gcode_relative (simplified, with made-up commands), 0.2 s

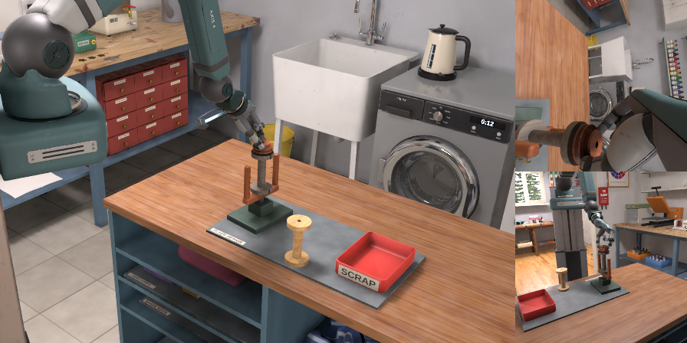R 608 182 233, 46 -31 -83, 56 83 0, 22, tips 15 20 124, 15 71 125, 6 43 73. Camera -129 -1059 867, 45 77 -45, 87 -49 3

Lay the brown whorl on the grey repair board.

G91 G1 X-0.3 Y0.1 Z0.9 A-0.9 B-1.5 C1.6 S5.9
M100 (thumb) -0.1 3.2 -0.5
M100 (index) 0.0 -3.6 -0.5
M100 (middle) 0.0 0.0 -1.3
